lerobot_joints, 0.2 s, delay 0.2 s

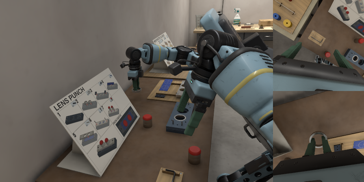R joints 144 46 -100 71 101 -100 45, 607 -371 78, -1 -1 -100, -34 -94 2, 23. L joints 157 52 -75 111 107 -110 63, 449 255 246, 34 -1 -94, -1 -100 1, 110. Torso joints 286. Base. Camera 554 757 556, 4 -92 -40, -100 -2 -7
{"right_j1.pos": 144.4, "right_j2.pos": 45.9, "right_j3.pos": -99.7, "right_j4.pos": 71.5, "right_j5.pos": 101.1, "right_j6.pos": -99.7, "right_j7.pos": 45.0, "right_grip.pos": 20, "left_j1.pos": 156.8, "left_j2.pos": 52.3, "left_j3.pos": -74.5, "left_j4.pos": 111.1, "left_j5.pos": 107.1, "left_j6.pos": -109.8, "left_j7.pos": 62.7, "left_grip.pos": 100, "t1.pos": 285.7, "forward.pos": 0.0, "left.pos": 0.0, "turn_left.pos": 0.0}

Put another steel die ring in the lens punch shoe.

{"right_j1.pos": 147.0, "right_j2.pos": 51.7, "right_j3.pos": -98.6, "right_j4.pos": 93.9, "right_j5.pos": 106.5, "right_j6.pos": -99.6, "right_j7.pos": 62.6, "right_grip.pos": 22, "left_j1.pos": 156.9, "left_j2.pos": 52.3, "left_j3.pos": -74.5, "left_j4.pos": 111.1, "left_j5.pos": 107.1, "left_j6.pos": -109.8, "left_j7.pos": 62.7, "left_grip.pos": 100, "t1.pos": 285.4, "forward.pos": 0.0, "left.pos": 0.0, "turn_left.pos": 0.0}
